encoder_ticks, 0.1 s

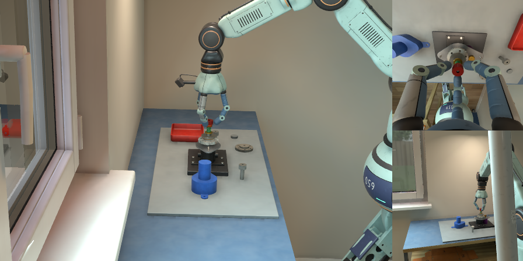R joints 24 30 82 4 59 112, 500 -228 154, 0 0 -100, -74 -67 0, 28, tips 0 -22 146, 19 11 147, -19 11 146. Torso joints 241. Base. Camera 1174 1484 781, -33 -88 -34, -94 34 3
2323,2392,2985,2096,2717,3320,28,0,-22,146,19,11,147,-19,11,146,241,0,0,2048

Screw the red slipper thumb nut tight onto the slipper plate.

2323,2391,2986,2097,2716,3001,30,0,-22,146,19,12,147,-19,11,146,241,0,0,2048
